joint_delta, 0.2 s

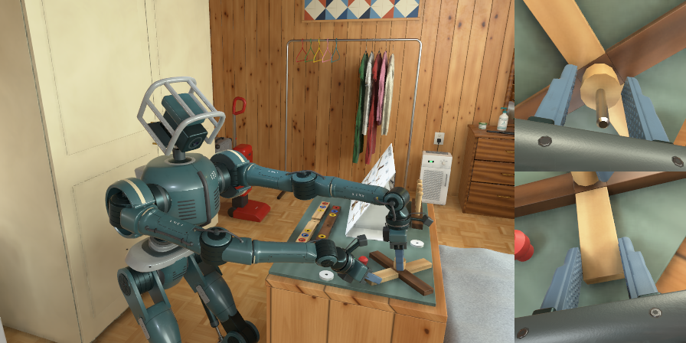R joints 79 -13 -84 33 -76 35 -35, 639 215 871, 36 74 -57, 91 -42 2, 35. L joints 93 9 -103 6 -80 84 17, 685 310 893, 13 5 -99, 35 -94 0, 44. Torso joints 296. Base. Camera 1059 -789 1544, -62 72 -31, 76 65 -1

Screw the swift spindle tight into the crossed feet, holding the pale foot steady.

R499500501500500499499465 L499495500492500501497500 B500500500
